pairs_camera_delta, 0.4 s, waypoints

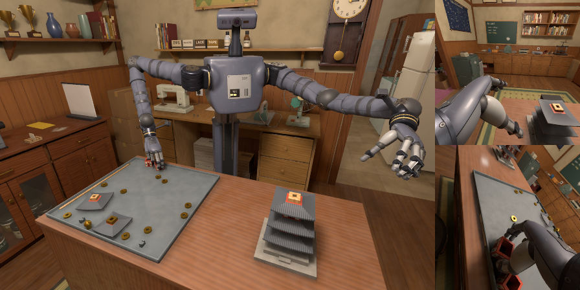R -297 90 1094, 1 90 43, 43 38 -82, 55, tips 15 12 125, 24 82 126, 6 81 125, -10 40 66, -21 39 59. L 423 47 563, -66 74 11, -1 -16 99, 96, tips 15 12 123, 21 -106 124, 4 -106 125, -13 -107 122, -28 -104 102. Base. Camera 580, -1 -91 -42

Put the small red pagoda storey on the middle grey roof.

R: position x=+0 y=-1 z=-1 grip=-31 thumb thumb_x=+0 thumb_y=+13 thumb_z=+0 index index_x=+0 index_y=-13 index_z=+0 middle middle_x=+1 middle_y=-12 middle_z=+0 ring ring_x=+0 ring_y=+0 ring_z=+0 little little_x=+0 little_y=+0 little_z=+0 | L: position x=+0 y=+0 z=+0 rotation rx=+0.2 ry=+0.0 rz=-0.1 | base forward=+0 left=+0 turn_left=+0.0
